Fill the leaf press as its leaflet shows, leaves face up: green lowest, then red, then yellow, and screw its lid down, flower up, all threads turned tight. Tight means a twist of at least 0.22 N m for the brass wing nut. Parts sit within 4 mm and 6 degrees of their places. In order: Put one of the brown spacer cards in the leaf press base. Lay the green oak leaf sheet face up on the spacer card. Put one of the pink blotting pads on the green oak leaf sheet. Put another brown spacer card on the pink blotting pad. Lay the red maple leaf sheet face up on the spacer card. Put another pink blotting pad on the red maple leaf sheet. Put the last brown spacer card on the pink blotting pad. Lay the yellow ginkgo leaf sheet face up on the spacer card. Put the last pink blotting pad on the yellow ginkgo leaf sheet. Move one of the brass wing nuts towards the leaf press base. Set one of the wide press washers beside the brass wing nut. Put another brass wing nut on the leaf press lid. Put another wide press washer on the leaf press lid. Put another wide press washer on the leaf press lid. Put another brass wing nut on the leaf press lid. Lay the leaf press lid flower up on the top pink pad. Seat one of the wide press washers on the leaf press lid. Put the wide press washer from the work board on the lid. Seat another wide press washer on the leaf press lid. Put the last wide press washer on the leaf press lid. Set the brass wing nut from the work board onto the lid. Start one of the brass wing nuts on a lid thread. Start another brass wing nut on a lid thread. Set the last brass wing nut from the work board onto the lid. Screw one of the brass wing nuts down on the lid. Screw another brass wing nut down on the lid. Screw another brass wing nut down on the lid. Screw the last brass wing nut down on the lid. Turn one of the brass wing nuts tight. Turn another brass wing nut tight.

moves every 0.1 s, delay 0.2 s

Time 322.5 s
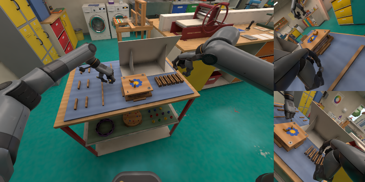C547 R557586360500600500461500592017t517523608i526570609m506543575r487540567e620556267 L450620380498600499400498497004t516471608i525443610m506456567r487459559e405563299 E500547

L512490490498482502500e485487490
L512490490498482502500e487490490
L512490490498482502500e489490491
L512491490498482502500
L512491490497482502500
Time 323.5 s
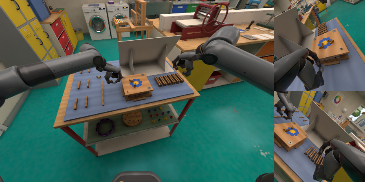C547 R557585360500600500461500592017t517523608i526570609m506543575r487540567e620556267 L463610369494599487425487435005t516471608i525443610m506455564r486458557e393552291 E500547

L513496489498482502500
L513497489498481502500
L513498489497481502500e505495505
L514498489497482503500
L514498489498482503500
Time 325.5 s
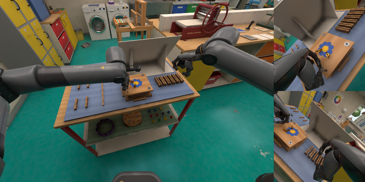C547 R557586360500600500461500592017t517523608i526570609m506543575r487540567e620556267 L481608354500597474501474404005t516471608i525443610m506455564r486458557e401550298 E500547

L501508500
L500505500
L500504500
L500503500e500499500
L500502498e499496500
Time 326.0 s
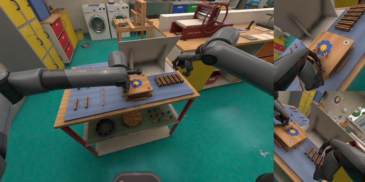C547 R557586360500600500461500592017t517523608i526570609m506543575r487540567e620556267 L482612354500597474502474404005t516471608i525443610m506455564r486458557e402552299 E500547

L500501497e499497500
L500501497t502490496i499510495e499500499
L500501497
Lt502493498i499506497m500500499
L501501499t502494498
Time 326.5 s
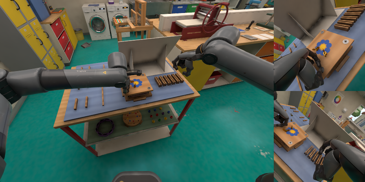C547 R557586360500600500461500592017t517523608i526570609m506543575r487540567e620556267 L482612353500597474502474403003t516469608i525444609m506455564r486458557e402551298 E500547

L501502500t502493497
L500502500i499508496
L500501500t502491496i499508495
Lt502494498i500506497
Lt502496498i500504497
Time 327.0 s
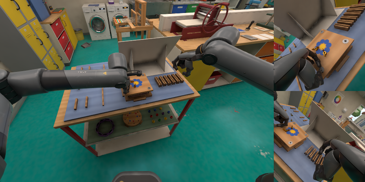C547 R557586360500600500461500592017t517523608i526570609m506543575r487540567e620556267 L482613354500597474502474403003t516469608i525444610m506455563r486458557e402552298 E500547

Lm500500501
L500500500501500500500
L500500499506500500500
L500501498512500500500
L500501498515500500500
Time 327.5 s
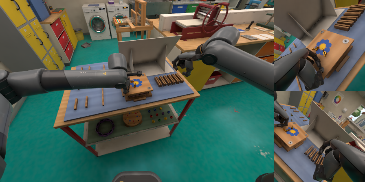C547 R557586360500600500461500592017t517523608i526570609m506543575r487540567e620556267 L482613354500597476502476403003t516469608i525444609m506455564r486458557e402552298 E500547

L501500498515500499500t502495498i500505497
L501502498510500499500t502494498i500506497
L501504498506500500500t502495498i500505497
Lt502494498i500506497
L501502499501500500500t502493497i499507496
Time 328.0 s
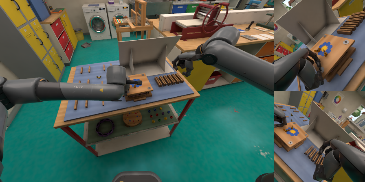C547 R557586360500600500461500592017t517523608i526570609m506543575r487540567e620556267 L482614354500600498502498400003t516469608i525444609m506455564r486458557e398555295 E500547

Lt502492497i499508496
Lt502491496i499509495
hold
L501504500
L501506500
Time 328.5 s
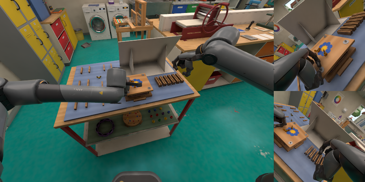C547 R557586360500600500461500592017t517523608i526570609m506543575r487540567e620556267 L482614354500600500502500400002t516469607i525444609m506455564r486458557e398555295 E500547

hold
hold
hold
R490504502500493500500t500502499i500498499 Lt503492497i500507496
R479507504500485500500t501504499i500496499m500500498r500500498 Lt502498500i500499498m500501504r500501504
R474508504500482500500t500501500i500499500m500501500r500500499 Lt502504501i501490500m500500506r500501505
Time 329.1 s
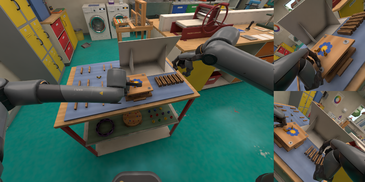C547 R557586360500600500461500592017t517523608i526570609m506543575r487540567e620556268 L482615354501600501502501400003t515469607i525444609m506455564r486458557e398556295 E500547

R474508504500483500500m500500501r500500501 Lt501507502i501487500m500502508r500503507
R474509504500483500500r500500501 L501500500t502509503i501487501m500500507r500501507
R475508504500483500500 L500496500t502508502i501490501m500500505
R474508503500482500500 L499491500t502507501i501496501
R474507503500482500500 L498487501t501503500i500501501
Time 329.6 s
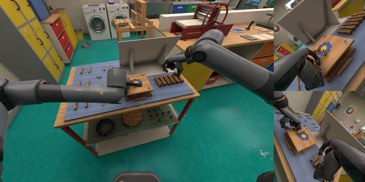C547 R544590362501600500435501576015t517524608i526568609m506544575r487540567e615562276 L482615354500600500502500400012t516473607i526433608m506457572r487460564e398556295 E500547

R474507503500483500500 L494484506500502500500t500499499i500503500
R475508503500483500500e491503510 L488486513500504500500t499497500e493487494
R474508503500483501500e482506518 L478495524500507500500
R474507503500483500500 L470506533500510500500
R474508503500483500500 L465513537500511500500
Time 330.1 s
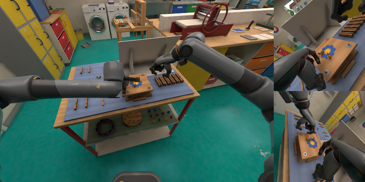C547 R530594363501600500414501551015t517524608i526568609m506543575r487540567e606565286 L479608356500600500499500400017t518478608i526431609m506456575r487459567e396551294 E500547

R475508503500483500500 L464514538500511500500
R474508503500482500500 L464513538500512500500
R475508503500483500500 L464513537500511500500
R475508503500483500500 L464513538500511500500
R474508503500483500500 L465513538500511500500
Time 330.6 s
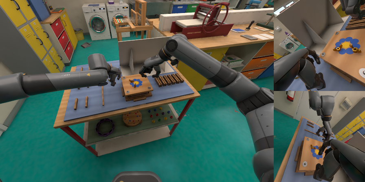C547 R516598365500600500402500520015t517524608i526568609m506543575r487540567e594569296 L461613376500600499478499402016t517476608i526431609m506456575r487459567e392551290 E500547

R474508503501483500500 L470510532501510500500
R475507503501483500500 L477508524501508500500
R476507502500484500500 L486505514e506501506
R478507501500485500500 L494502507e504498504
R486504501500490500500
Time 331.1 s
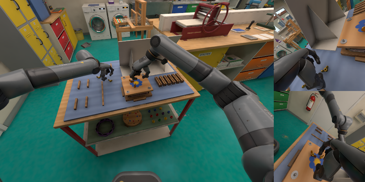C547 R502602367500600500401500488015t517524608i526568609m506543575r487540567e579569304 L444619393500600499461499408016t517476608i526431609m506456575r487459567e395553293 E500547

R494500501500496500500 L500499500500501500500
R499500500
hold
hold
hold
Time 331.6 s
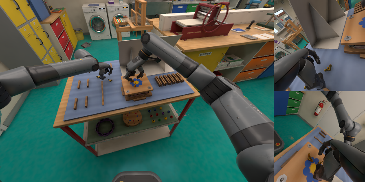C547 R496603368500600500404500472015t517524608i526568609m506543575r487540567e569567308 L443619395500600499459500409016t517476608i526431609m506456575r487459567e396552294 E500547

R501506493 L505506498502500502500
R501511487e512506495 L511512496503500504500
R501514487 L512514495503500504500
R502514490 L509513497503500503500
R501514494 L504513498
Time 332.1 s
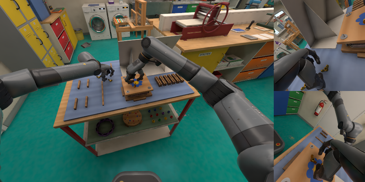C547 R496607365500600500404500473015t517524608i526568609m506543575r487540567e572569307 L445623394496600502459500409016t517476608i526431609m506456575r487459567e396553294 E500547

R499511498 L502512499
R500510499 L501510500
R500510499 L500509500
L500505500
R500504500 Lt500502500
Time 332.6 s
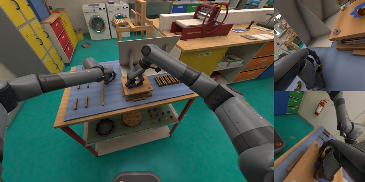C547 R496614362500600500404500473015t517524608i526568609m506543575r487540567e574573305 L447629394494600504459501409016t517476608i526431609m506456575r487459567e397557294 E500547

L499504500t501499499i500503499m500500499r500500499
Lt501496499i500506498m500500497r500500497
Rt500502501i500498501 Lt501493498i499508497
R500503500t500505501i499496501 L500502500t501492499i500507498m500500497r500500497
R500502500 L500501501t501492499i500506499m500500497r500500497
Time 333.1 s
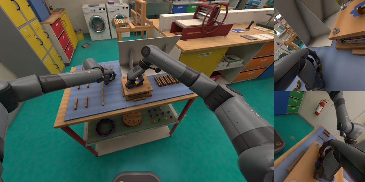C547 R496614363500600500404500473015t517524607i526568608m506543575r487540567e574573305 L447630394494600504459502409012t517475606i526435607m506456573r487459565e397557295 E500547

Ri499495500 Lt501494499m500500497r500500497
Rt500502500i499495500 Lt500495499i500504499m500500497r500500497
Ri499495500 Lt500495499i500504499m500500497r500500497
Rt500502500i499495500 L499500500t500495499i499505499m500500497
Rt500502500i499495500 Lt501494499i500506499m500500497r500499497
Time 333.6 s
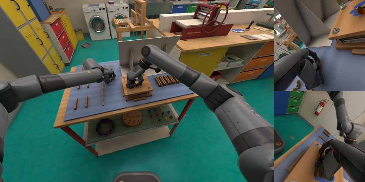C547 R496614362500600500404500473006t517529607i525561609m506543575r487540567e574573305 L447630394494600504459501409001t518467605i525442606m506456568r487459560e397557295 E500547

Rt500503500i500495500 Lt501494498i500507498m500500497
Rt500499500i500499500 Lt501493498i499508497m500499498
Rt501503499i500497498m500500498r500500498 Lr500499499
Rt501506497i499495496m500500497r500500497 Lt501492497m500499499
Rt501508497i499493496m500500497r500500497
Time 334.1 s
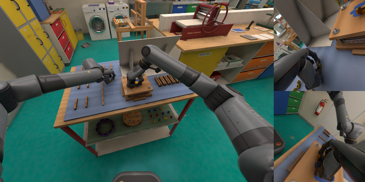C547 R496614362500600500404500473003t517531607i525557609m506543575r487540567e574573305 L447629394494600504459502409001t518466606i525442608m506456564r487458557e397557295 E500547

R500501501t501509497i499492496m500500497r500500497
R500497500t502508498m500500497r500500497
R500492500m500500497r500500497
R500486500m500500497r500500497
R500484501i499492496m500500497
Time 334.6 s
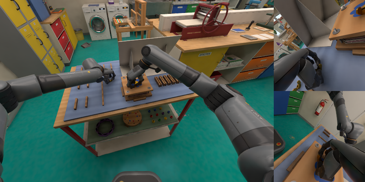C547 R496613362500600500404500473001t516533607i525556608m506544570r487540562e574573305 L447629394495600504459502409001t517466607i525443608m506455563r486458556e397557294 E500547

R503485508501505500500t502505498i499494497m500500497r500501497
R508488516500512500500t502503499i500496498m500500497
R511493521500516500500
R511498524500517500500m500501498r500501499
R511500525500517500500
